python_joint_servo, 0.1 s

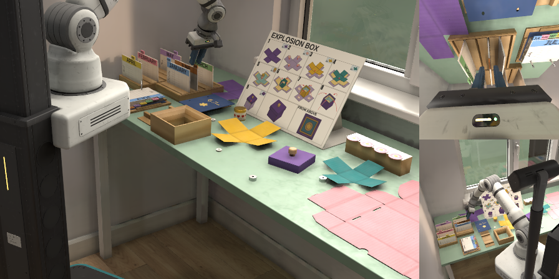R joints 8 53 85 39 41 -103, 711 -4 109, 17 39 -91, -91 42 0, 20. Torso joints 575. Base. Camera -1118 -1030 713, 81 43 -40, 47 -88 3
arm.servo_j([0.147, 0.934, 1.482, 0.672, 0.717, -1.801])
arm.gripper.move(0.020)
torso.move(0.575)
base.move(0.000, 0.000, 0.000)

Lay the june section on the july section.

arm.servo_j([0.146, 0.987, 1.477, 0.711, 0.674, -1.848])
